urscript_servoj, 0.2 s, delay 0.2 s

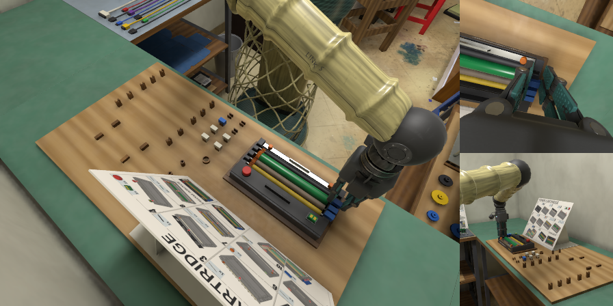R joints 101 -18 67 65 -69 -71 -93, 676 417 72, 1 1 -100, 15 99 1, 21. Torso joints 620. Camera 986 290 585, -45 -26 -85, -51 86 1
servoj([1.7590, -0.3208, 1.1720, 1.1385, -1.2043, -1.2357, -1.6301])
rq_move(208)
set_torso([0.620])

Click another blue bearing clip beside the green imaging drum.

servoj([1.7648, -0.3207, 1.1658, 1.1431, -1.1982, -1.2301, -1.6279])
rq_move(255)
set_torso([0.618])
